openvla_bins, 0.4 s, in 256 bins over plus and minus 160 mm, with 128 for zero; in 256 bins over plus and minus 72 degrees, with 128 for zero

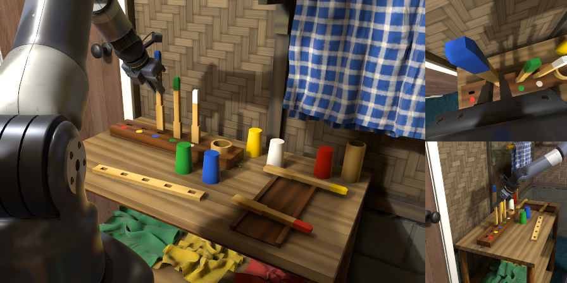R -165 -158 1066, 30 50 81, 86 22 -45, 16. Base. Camera 466, 2 -92 -40

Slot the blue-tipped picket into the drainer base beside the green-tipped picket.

128 137 132 128 128 128 18 128 128 128
